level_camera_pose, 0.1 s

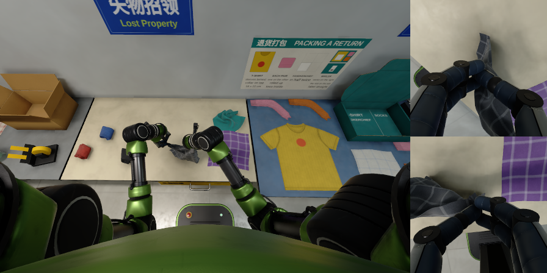R -49 731 333, 2 96 29, 100 0 -5, 0, tips 0 -6 145, 12 4 147, -12 2 145. L -213 765 372, 1 100 8, 68 -7 73, 0, tips 0 5 144, 12 -2 146, -12 -3 147. Base. Head 0 62. Camera 1754, 0 88 47, 100 0 0
R488683333502596529600500495000t500500500i500500500m500500500 L447691343501600508568493573000t500500500i500500500m500500500 B500500500 E500500

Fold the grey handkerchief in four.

R487679335501595530600500495000t500529481i500477486m500479487 L445685342501600509561492579000t500472481i500524485m500524486 E501500
